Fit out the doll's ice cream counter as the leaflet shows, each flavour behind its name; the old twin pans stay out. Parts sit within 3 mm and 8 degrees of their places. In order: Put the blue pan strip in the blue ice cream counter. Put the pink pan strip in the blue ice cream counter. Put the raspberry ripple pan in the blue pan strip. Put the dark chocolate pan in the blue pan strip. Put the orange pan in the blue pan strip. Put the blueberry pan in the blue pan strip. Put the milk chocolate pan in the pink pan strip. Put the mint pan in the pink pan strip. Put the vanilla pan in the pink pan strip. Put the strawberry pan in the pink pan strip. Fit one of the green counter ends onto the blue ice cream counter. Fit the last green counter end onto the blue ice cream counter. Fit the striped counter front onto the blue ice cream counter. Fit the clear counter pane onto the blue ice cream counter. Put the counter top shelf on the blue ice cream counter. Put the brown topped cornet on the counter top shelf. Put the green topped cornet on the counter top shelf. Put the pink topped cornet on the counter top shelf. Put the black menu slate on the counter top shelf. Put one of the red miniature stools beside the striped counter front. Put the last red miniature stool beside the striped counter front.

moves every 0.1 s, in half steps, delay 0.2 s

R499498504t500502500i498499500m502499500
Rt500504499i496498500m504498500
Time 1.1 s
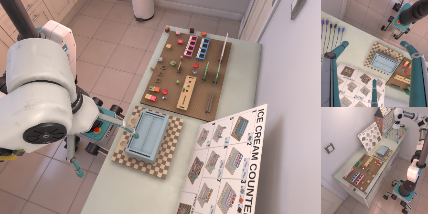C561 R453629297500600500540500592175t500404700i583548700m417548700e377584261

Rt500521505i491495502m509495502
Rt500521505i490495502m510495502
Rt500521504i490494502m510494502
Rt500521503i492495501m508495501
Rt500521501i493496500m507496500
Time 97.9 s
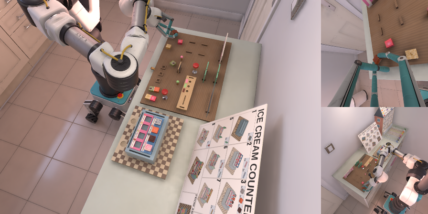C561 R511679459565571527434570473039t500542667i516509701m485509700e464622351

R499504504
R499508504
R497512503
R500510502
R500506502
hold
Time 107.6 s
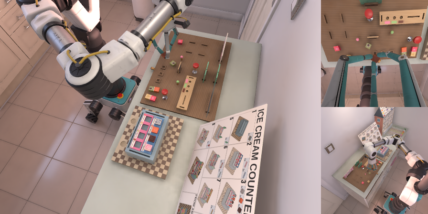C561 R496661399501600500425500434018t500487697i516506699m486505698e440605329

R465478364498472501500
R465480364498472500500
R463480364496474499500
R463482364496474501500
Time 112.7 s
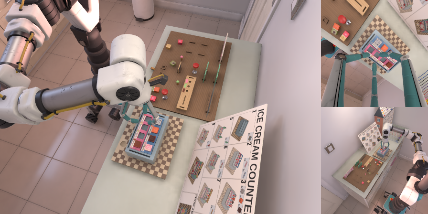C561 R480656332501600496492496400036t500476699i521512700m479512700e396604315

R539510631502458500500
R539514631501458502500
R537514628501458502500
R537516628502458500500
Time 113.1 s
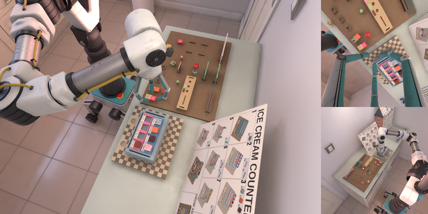C561 R488658354501600497517497401036t500476699i521512700m479512700e411604317

R537516628504458501500
R537518628504458501500e590504536
R537522630502460500500
R537526630502462500500
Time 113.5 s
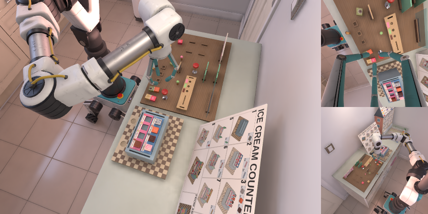C561 R495661376500600498541498409036t500476699i521512700m479512700e428605322

R539532631502464500500
R538540626502466500500
R533552611502472499500
R526560590500478498500
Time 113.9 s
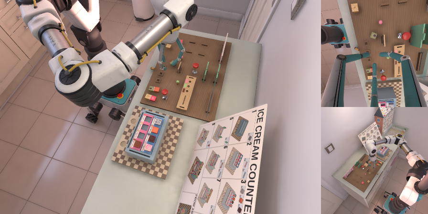C561 R501666396500600499559499419036t500476699i521512700m479512700e442606329

R514556555500486498500
R506546528500492498500
R500526508
hold
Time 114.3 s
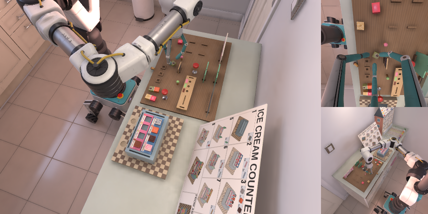C561 R505677411500600499569499427036t500476699i521512700m479512700e454612339

hold
hold
R500504502
R500512502500498500500
R500516502
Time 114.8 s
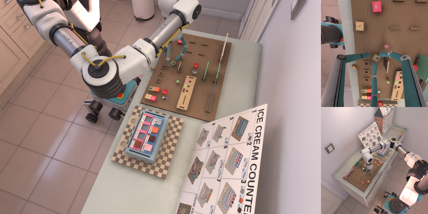C561 R505678411501600499569499428036t500476699i521512700m479512700e454613339

R500514502
R497508503
R497504503
hold
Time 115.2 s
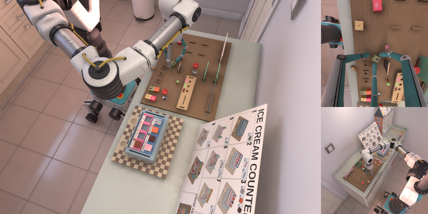C561 R505681411500600500570499428036t500476699i521512700m479512700e454615339

hold
R500498502
Rt500502500i497498500m503498500
Rt500505500i495497500m505497500
Rm505497500
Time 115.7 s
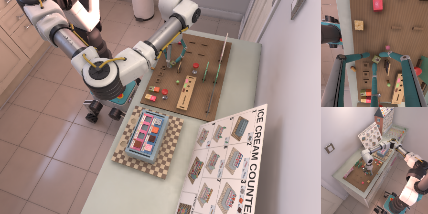C561 R505682411500600500570499428035t500476699i520512700m480512700e454615339

Rt500504500i495497500m505497500
Rt500504500
Rt500503499i495497498m505497498
Rt500505498i491495496m509495496
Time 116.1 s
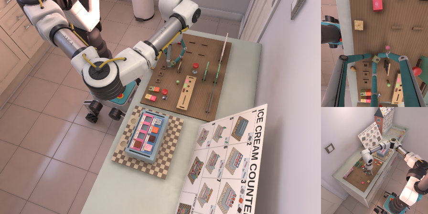C561 R505682411500600500570499428024t500482699i516509700m484509700e454615339

hold
Rm509497497
hold
hold
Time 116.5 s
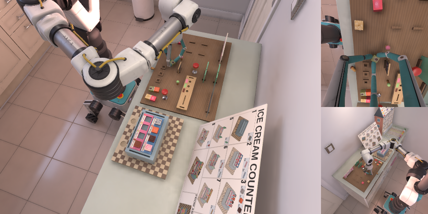C561 R505682411500600500570499428018t500486698i515506699m485506699e454615339

hold
R500486502
R498472500500502500500
R494450484500508500500
R486436462500514500500
R477432431500522500500
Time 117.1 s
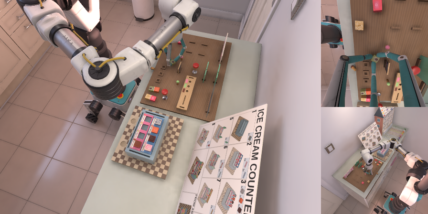C561 R505679410500600500569499428018t500486698i515506699m485506699e453613338

R469436406498528501500
R464446391498532501500
R463454386498536501500
R463462386500540502500
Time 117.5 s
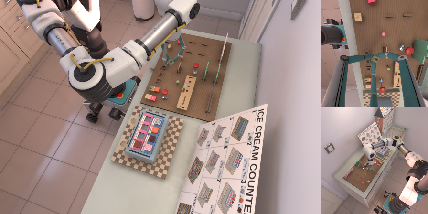C561 R501668397500600499559499419018t500486698i515506699m485506699e442608330

R463466386498542501500e406484453
R463470386498542500500e405484459
R463472386498544500500e404488463
R463476386498544500500e410492470
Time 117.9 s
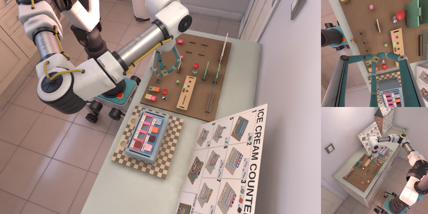C561 R495662377500600499538499407018t500486698i515506699m485506699e426605321

R465476387498544501500
R465478387498544501500
R464480384496542501500
R462484382496542499500
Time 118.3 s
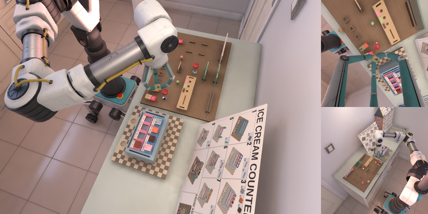C561 R488658356499600499512499401018t500486698i515506699m485506699e411604317

R460486382496540499500
R461492380498538500500
R462502382498534500500
R467516398498526500500i491499498
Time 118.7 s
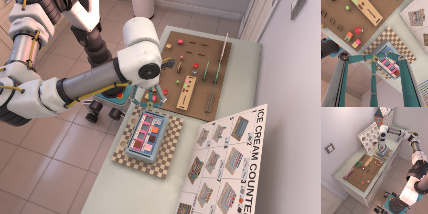C561 R483655337499600498489498401018t500486698i515506699m485506699e401604315

R474530420498520500500
R483534451498512501500
R491532477498508501500
R497520495
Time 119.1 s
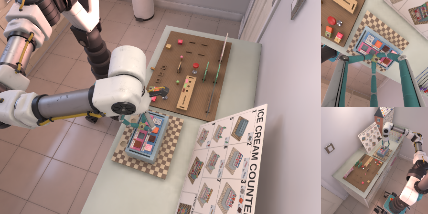C561 R477658318499600498472498404018t500486698i515506699m485506699e391605314

hold
hold
hold
hold
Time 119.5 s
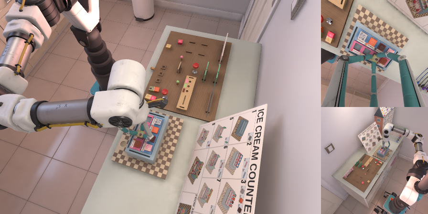C561 R476663315498600497469497405018t500486698i515506699m485506699e390606314

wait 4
R499498504498500500500e494494501
hold
R500500502
R500504502
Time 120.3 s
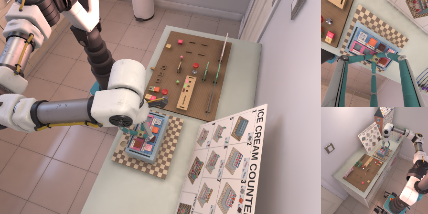C561 R476663315498600497469496405018t500486698i515506699m485506699e390606314

R500506502
R499506504i491498497
R499506504
hold
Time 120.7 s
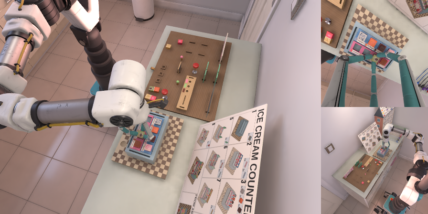C561 R476664315498600496469496405018t500486698i515506699m485506699e389606314

R500502502
Ri492498498
hold
hold
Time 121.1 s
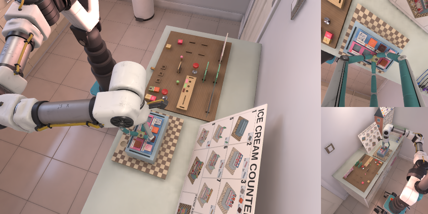C561 R476665315498600496469496405018t500486698i515506699m485506699e389606314

R497498503i496499499m504499499
Rt500501500i499500500m499500500
Rt500499500i501501500
R497496503t500498500i501501500m499501500
Rt500497500i502501500m499501500
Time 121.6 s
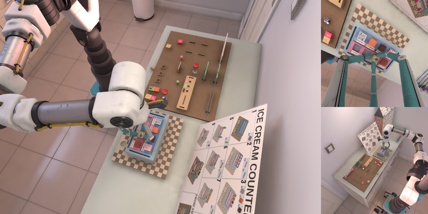C561 R476665315498600496469496405020t500486698i516506699m483506699e389606314

Rt500496500i502502500m498502500
Rt500494501i503504500m496504500
Rt500494501i503504500m497504500
Ri502503500m498503500
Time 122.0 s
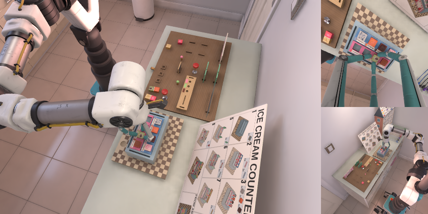C561 R476665315498600496469496405025t500482698i518507699m482507699e389606314

R499496504t500497501i501502500m499502500
R499486504
R500472508m500501500
R504458526
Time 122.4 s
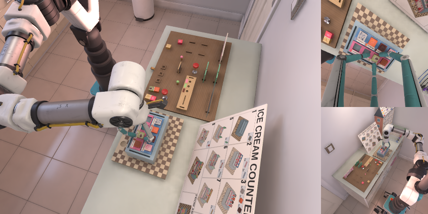C561 R476664315498600496469496405035t500476699i521512699m479511699e389606314

R509450549
R516456586
R524468615
R528482634500500498500
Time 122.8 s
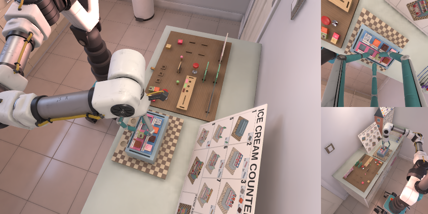C561 R477658320499600496469496405035t500476699i521512699m479512699e391605314

R530492641502502499500e562494507
R527500644
R529506645
R529510645
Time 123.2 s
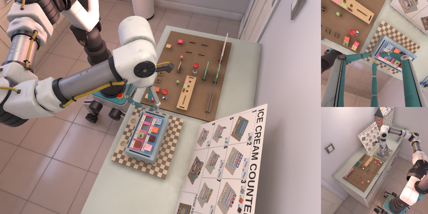C561 R482655343499600496468496405035t500476699i521512699m479512699e400604315

R530512643
R528514642502502499500e592502528
R528514642
R528514642504502499500
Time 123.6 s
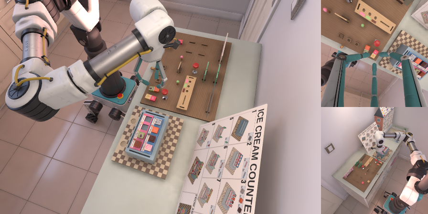C561 R487657368499600497468497405035t500476699i521512699m479512699e416604318

R528514642
R528516642
R528518642502502499500
R528522642e600508573
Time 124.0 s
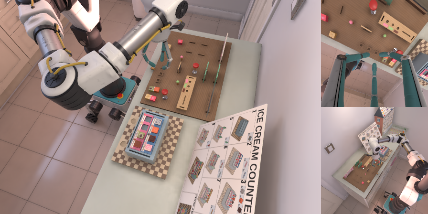C561 R493661395499600498467498406035t500476699i521512699m479512699e440604329

R528526640e594506578
R527532638502500499500
R526538634
R522550616
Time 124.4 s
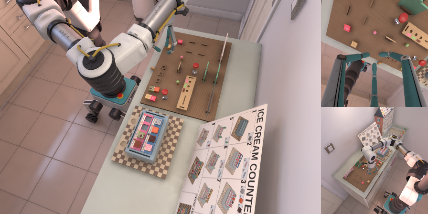C561 R499666420500600499466499406035t500476699i521512699m479512699e459605343

R518556595
R510554560
R503542530
R500524510
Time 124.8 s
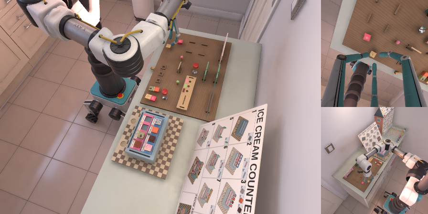C561 R502674436500600499466499406035t500476699i521512699m479512699e468609354

hold
hold
hold
hold
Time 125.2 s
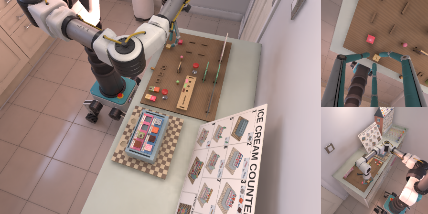C561 R503678439500600500466500406035t500476699i521512699m479512699e470612357

hold
R500506502t500499500
R500512502
R500516502
R499514504
hold
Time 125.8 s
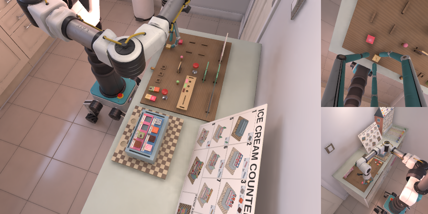C561 R503680438500600500466500406036t500475699i521512699m479512699e469613357

R497504503
hold
hold
R500498502
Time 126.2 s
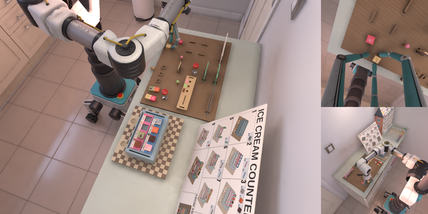C561 R503681439500600500466500406036t500475699i521512699m479512699e469614357

Rt500502500i498499500m502499500
Rt500505500i496498500m504498500
hold
Rt500505500i496498500m504498500
Rt500505500i496498500m504498500
Ri496498500
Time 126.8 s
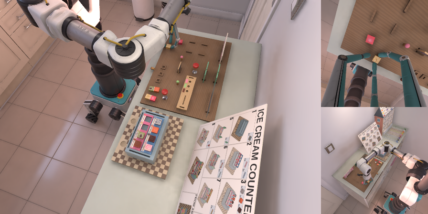C561 R503681438500600500466500406028t500479699i518510699m482510699e469614357

Rt500502499i496498499m503498499
Rt500504498i492496497m508496497
hold
Rt500505499i491496497m510496497
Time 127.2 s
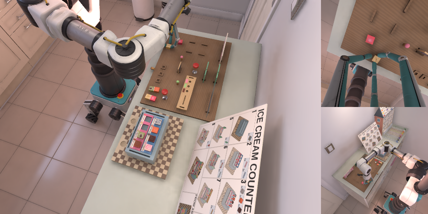C561 R503681438500600500466500406021t500485699i516508700m484508699e469614357

hold
Rt500502500
Ri490497498
hold
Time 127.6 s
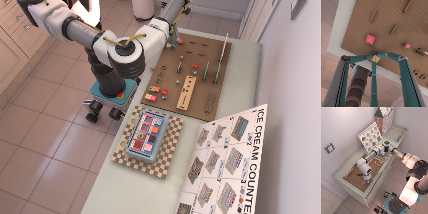C561 R503681438500600500466500406017t500489698i515506699m485506699e469614357

hold
Ri491498497
hold
R498500501
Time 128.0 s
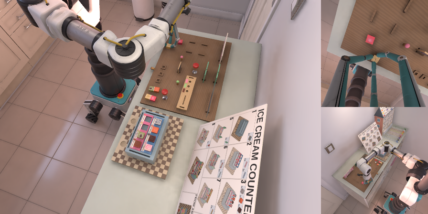C561 R503681438500600500466500406017t500489698i515506699m485506699e469614357

hold
hold
hold
R500486502m509498498
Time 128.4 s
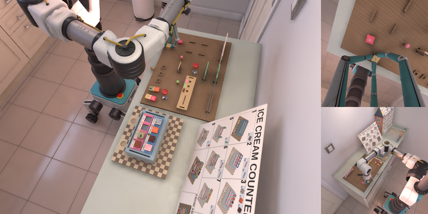C561 R502682438500600500466500406017t500488698i515506699m485506699e469614356

R499472498
R493452476
R488438448
R480434411
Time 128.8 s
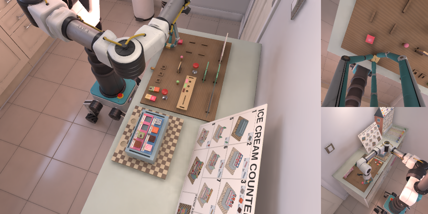C561 R502679438500600500466500406017t500489698i515506699m485506699e469612355

R476438385
R471450370
R471456364
R469464363
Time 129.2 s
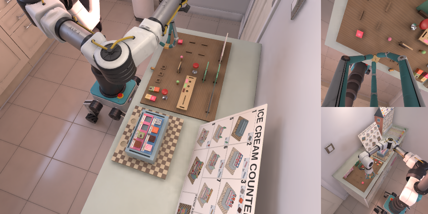C561 R499668422501600500466500406017t500489698i515506699m485506699e457607341

R469468361498500501500
R469470361
R469472361e383490437
R469474361e387488448
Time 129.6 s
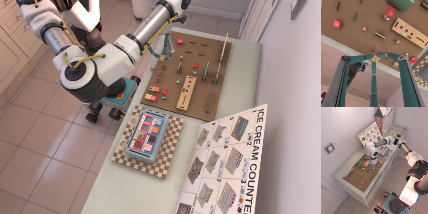C561 R494662397501600500466500406017t500489698i515506699m485506699e437605327

R469474361496498499500
R469476361
R470476359
R470480359498500501500i490499497
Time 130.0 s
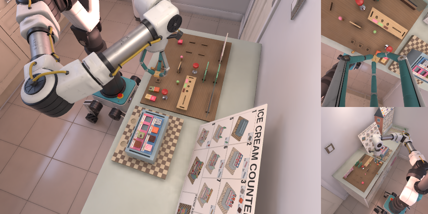C561 R489658375501600500466500406017t500489698i515506699m485506699e422604320

R470484359
R470492359
R471500364m510498497
R473516380i491498497e433500494
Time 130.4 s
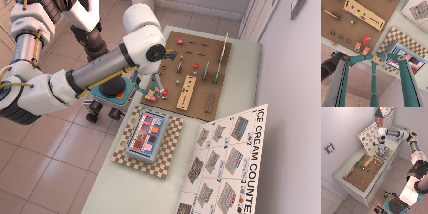C561 R484655349501600499467499406017t500489698i515506699m484506699e405604316

R480528405e451504497
R487534441
R494534474
R498522493
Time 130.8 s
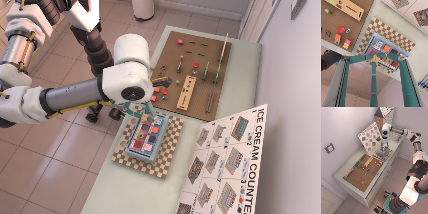C561 R479657327500600499467499406017t500489698i515506699m484506699e394604314

R498508501496500499500
R499500504
hold
R499498504500500500500
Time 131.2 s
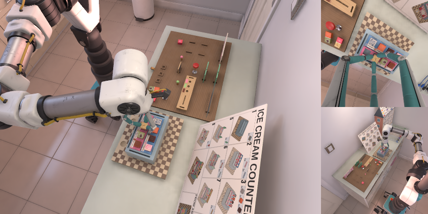C561 R479662323500600498467498406017t500489698i515506699m484506699e392606314

hold
hold
R500498502500498502500
R501498504501496504500
hold
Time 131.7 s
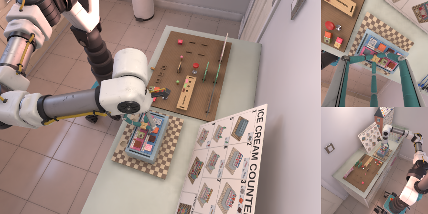C561 R479663323500600498467498406017t500489698i515506699m484506699e391606314

R501500504
R500502502
R500506502m510499497
R500508502
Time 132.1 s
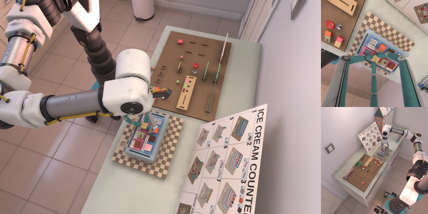C561 R479663323498600498468498405017t500489698i515506699m484506699e393606314

R499508504
hold
R499502504
hold
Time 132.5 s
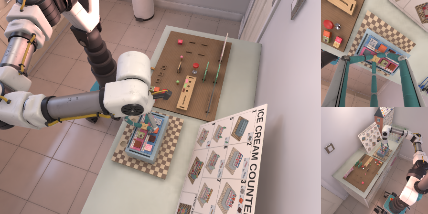C561 R479665323499600498468498405017t500489698i515506699m485507699e393606314

hold
hold
R497496503i493498498m507499498
Rt500501500i498499500m502500500
R495498503t500499500i501500500m499500500
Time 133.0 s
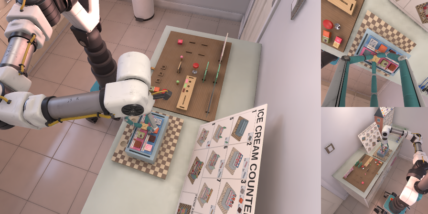C561 R479665323499600498468498405017t500489698i515506699m485507699e393606314

R497498503t500498500i501501500m499501500
Rt500497500i501501500m498501500
Rt500497500i502502500m498502500
Rt500493500i505504500m495503500
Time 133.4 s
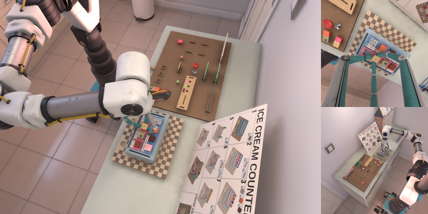C561 R479665323499600498468498405020t500487698i517507699m483507699e392606314

Rt500492501i506506500m496504500
Rt500493501i505506500
R500496502t500496501i504505500
R499484504i503503501m499501500
